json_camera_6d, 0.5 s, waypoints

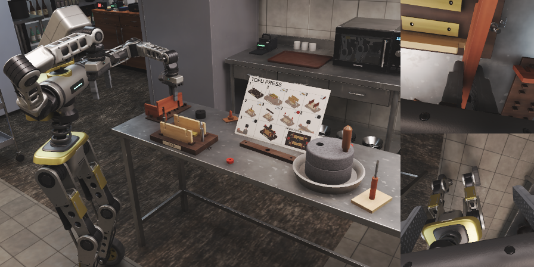R -371 -163 1490, 6 89 45, -19 45 -87, 110. L -131 -177 1961, 6 89 45, -72 -28 64, 11. Base. Camera 1760, -6 -89 -45
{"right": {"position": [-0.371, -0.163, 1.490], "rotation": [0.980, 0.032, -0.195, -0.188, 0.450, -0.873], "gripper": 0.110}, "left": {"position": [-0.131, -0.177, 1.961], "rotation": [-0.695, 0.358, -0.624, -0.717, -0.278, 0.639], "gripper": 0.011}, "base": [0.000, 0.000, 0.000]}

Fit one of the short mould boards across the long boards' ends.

{"right": {"position": [-0.370, -0.164, 1.491], "rotation": [0.980, 0.032, -0.195, -0.188, 0.450, -0.873], "gripper": 0.110}, "left": {"position": [-0.129, -0.143, 1.960], "rotation": [-0.623, 0.381, -0.683, -0.780, -0.238, 0.579], "gripper": 0.000}, "base": [0.000, 0.000, 0.000]}
